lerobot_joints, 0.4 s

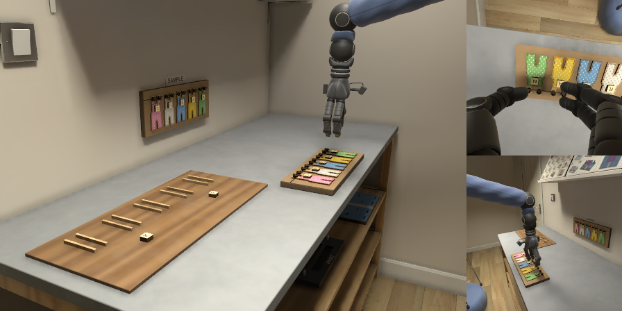R joints 101 69 -121 79 -70 7 3, 709 -753 104, 1 0 -100, -12 99 0, 56, tips 0 -40 166, 15 38 167, -15 39 168. Torso joints 777. Base. Camera 283 590 418, 50 -82 -28, -85 -52 1
{"j1.pos": 100.9, "j2.pos": 69.4, "j3.pos": -121.1, "j4.pos": 79.2, "j5.pos": -69.5, "j6.pos": 7.2, "j7.pos": 3.1, "grip.pos": 37, "thumb_x.pos": 0.0, "thumb_y.pos": -39.9, "thumb_z.pos": 165.6, "index_x.pos": 15.2, "index_y.pos": 37.6, "index_z.pos": 167.2, "middle_x.pos": -15.2, "middle_y.pos": 39.0, "middle_z.pos": 168.0, "t1.pos": 777.3, "forward.pos": 0.0, "left.pos": 0.0, "turn_left.pos": 0.0}

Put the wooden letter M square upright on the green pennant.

{"j1.pos": 105.9, "j2.pos": 69.7, "j3.pos": -118.6, "j4.pos": 88.3, "j5.pos": -76.5, "j6.pos": 5.7, "j7.pos": 11.0, "grip.pos": 39, "thumb_x.pos": 0.0, "thumb_y.pos": -41.2, "thumb_z.pos": 167.2, "index_x.pos": 15.2, "index_y.pos": 40.2, "index_z.pos": 168.5, "middle_x.pos": -15.2, "middle_y.pos": 40.5, "middle_z.pos": 169.3, "t1.pos": 776.2, "forward.pos": 0.0, "left.pos": 0.0, "turn_left.pos": 0.0}
